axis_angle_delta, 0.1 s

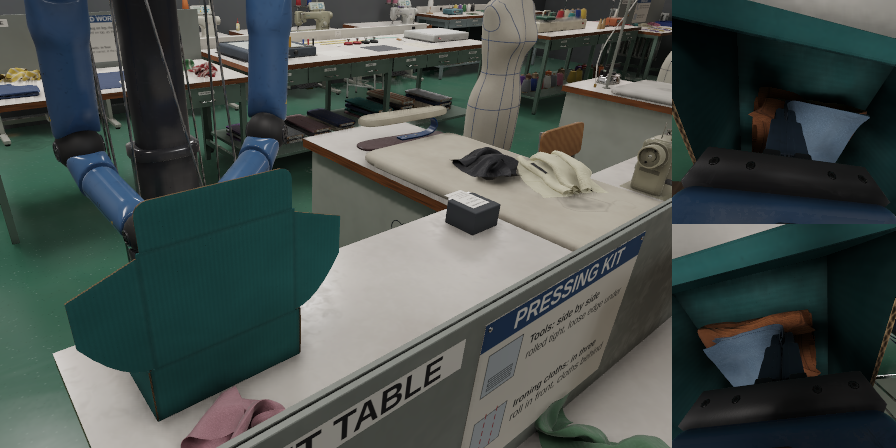R 339 -180 54, 8 7 -99, -100 1 -8, 6. L 339 -72 54, 8 -9 -99, 100 1 8, 3. Base. Camera 1173 -422 724, -70 54 -46, 60 80 3

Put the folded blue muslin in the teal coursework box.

right position: -0.1 0.0 0.1; rotation: -0.01 1.00 0.00 0.7; gripper: 1.7
left position: -0.1 0.0 0.1; rotation: -0.01 0.82 -0.57 0.9; gripper: 1.6
base: 0.0 0.0 0.0
